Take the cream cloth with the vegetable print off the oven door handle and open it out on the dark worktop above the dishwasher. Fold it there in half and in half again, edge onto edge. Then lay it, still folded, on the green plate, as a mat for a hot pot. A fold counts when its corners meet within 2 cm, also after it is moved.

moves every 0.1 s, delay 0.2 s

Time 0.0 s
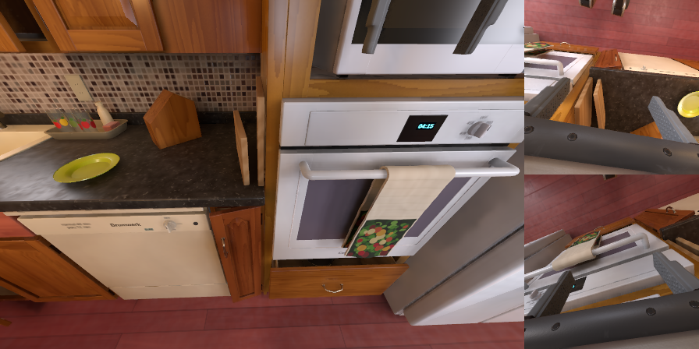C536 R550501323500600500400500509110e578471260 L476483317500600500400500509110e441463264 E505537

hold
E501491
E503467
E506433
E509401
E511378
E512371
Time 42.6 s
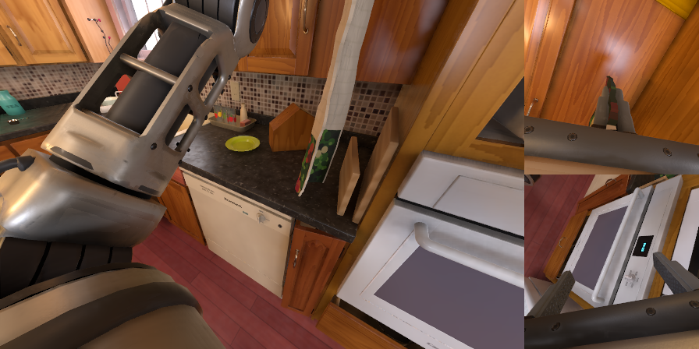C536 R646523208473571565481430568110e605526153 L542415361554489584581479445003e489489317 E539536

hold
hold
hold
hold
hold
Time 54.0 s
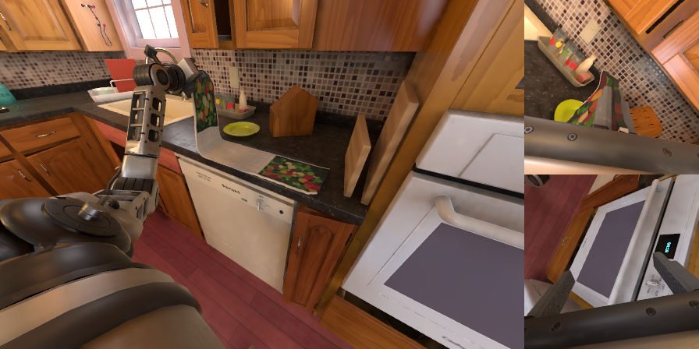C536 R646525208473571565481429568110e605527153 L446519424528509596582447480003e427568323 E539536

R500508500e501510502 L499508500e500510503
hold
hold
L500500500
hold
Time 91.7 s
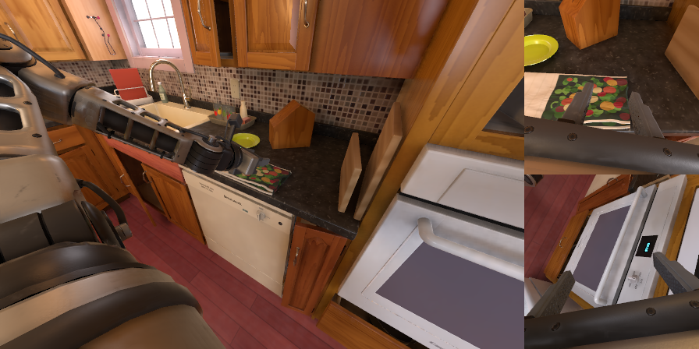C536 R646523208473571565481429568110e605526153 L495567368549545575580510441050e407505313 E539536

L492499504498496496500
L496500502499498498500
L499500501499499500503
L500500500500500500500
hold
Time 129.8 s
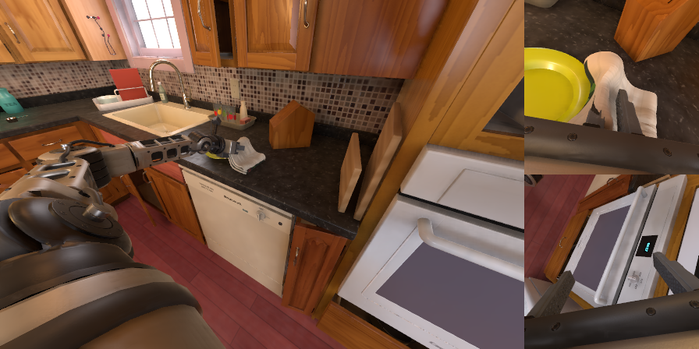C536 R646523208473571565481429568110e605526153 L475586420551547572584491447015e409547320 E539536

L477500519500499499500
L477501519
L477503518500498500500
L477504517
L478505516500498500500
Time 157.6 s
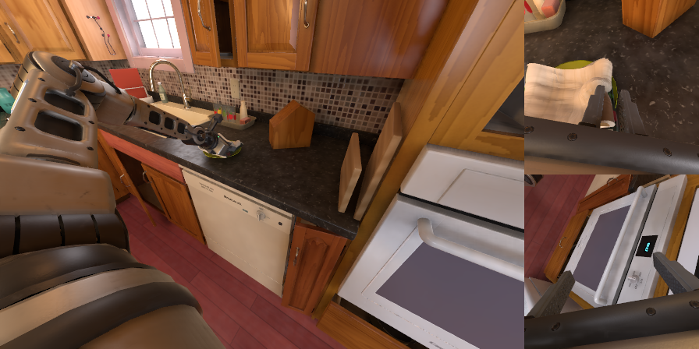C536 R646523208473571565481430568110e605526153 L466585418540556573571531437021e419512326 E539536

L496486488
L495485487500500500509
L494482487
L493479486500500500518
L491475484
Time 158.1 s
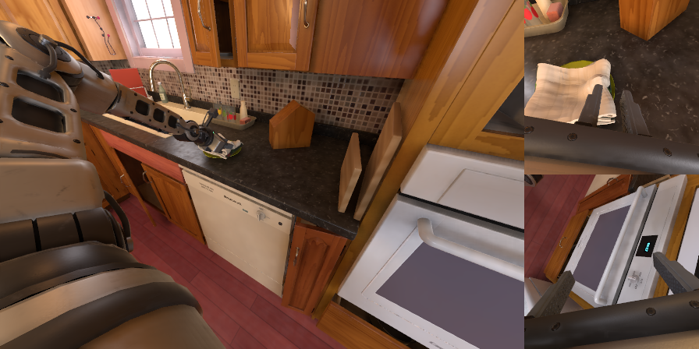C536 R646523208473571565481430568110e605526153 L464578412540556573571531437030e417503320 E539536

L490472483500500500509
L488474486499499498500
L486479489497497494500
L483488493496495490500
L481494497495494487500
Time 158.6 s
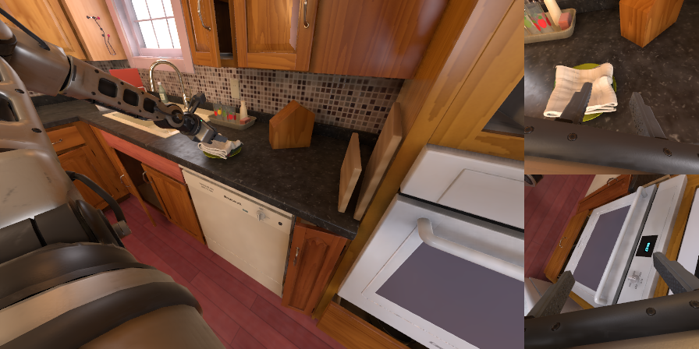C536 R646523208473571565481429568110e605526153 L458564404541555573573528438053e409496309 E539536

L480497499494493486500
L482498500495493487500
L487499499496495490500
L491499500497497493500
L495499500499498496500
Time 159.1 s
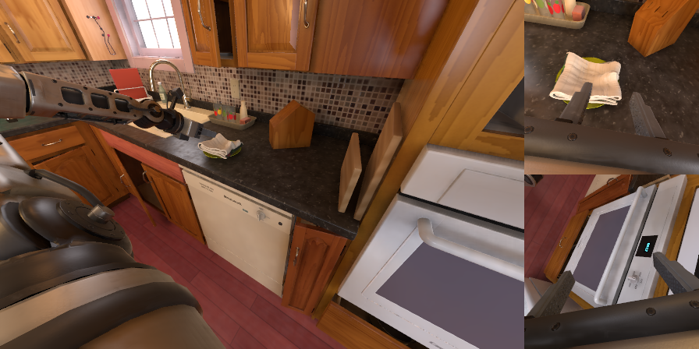C536 R646523208473571565481429568110e605526153 L448563403545552573584504445053e397507301 E539536

hold
hold
hold
hold
hold
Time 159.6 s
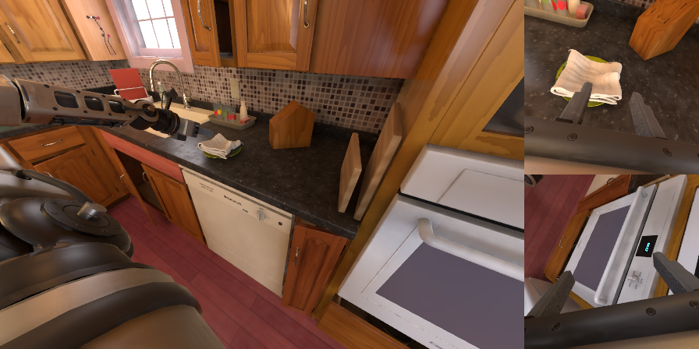C536 R646523208473571565481430568110e605526153 L447562403546551573585500447053e396509300 E539536

hold
hold
hold
hold
hold
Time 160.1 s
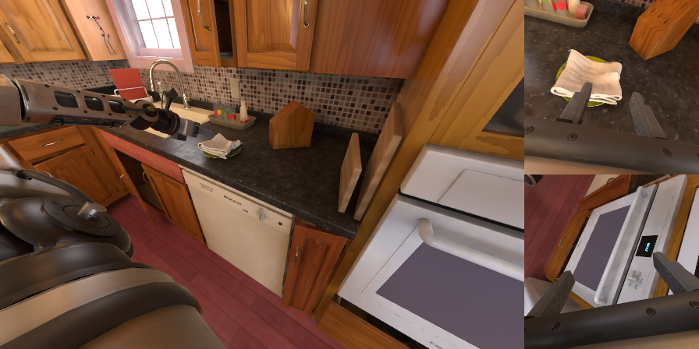C536 R646523208473571565481429568110e605526153 L447562403546551573585500447053e396508300 E539536

done
